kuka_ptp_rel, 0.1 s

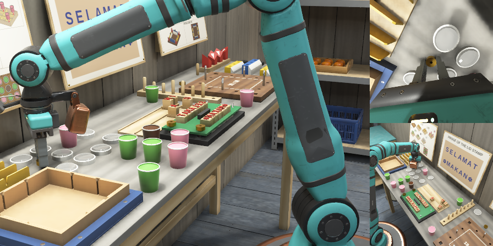R joints -26 12 101 0 67 159, 687 301 16, 1 0 -100, 73 -69 0, 24. Camera -34 1165 455, 36 -88 -31, -93 -38 -1

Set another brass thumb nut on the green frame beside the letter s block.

PTP_REL {A1 0.00, A2 -0.25, A3 -0.63, A4 0.00, A5 0.87, A6 -0.01}
GRIP(15.4)
